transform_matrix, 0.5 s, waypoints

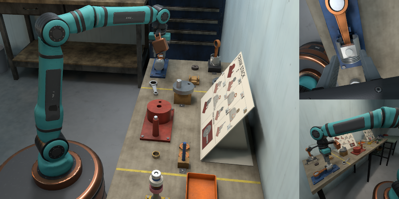R 649 294 101, 0 0 -100, 97 -25 0, 39. Camera 423 -1263 853, 9 83 -55, 99 -11 -1
matrix: 0.250 0.968 0.004 0.649 0.968 -0.250 -0.003 0.294 -0.002 0.005 -1.000 0.101; gripper: 0.039

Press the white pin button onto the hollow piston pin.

matrix: 0.250 0.968 0.005 0.649 0.968 -0.250 -0.002 0.294 -0.001 0.005 -1.000 0.168
